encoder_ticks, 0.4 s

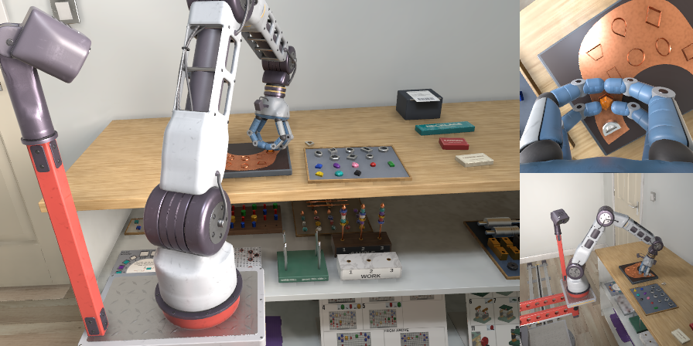R joints 21 26 101 3 73 -83, 754 -152 34, -30 17 -94, 50 87 0, 0, tips 18 -9 128, 18 5 127, -18 14 131, -18 -15 130. Torso joints 216. Base. Camera -352 -149 518, 89 2 -45, -1 -100 -5
2287,2339,3198,2086,2881,1106,0,18,-9,128,18,5,127,-18,14,131,-18,-15,130,216,0,0,2048

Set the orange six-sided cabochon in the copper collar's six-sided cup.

2291,2339,3201,2092,2879,1099,0,18,-8,128,18,4,126,-18,6,127,-18,-7,127,216,0,0,2048
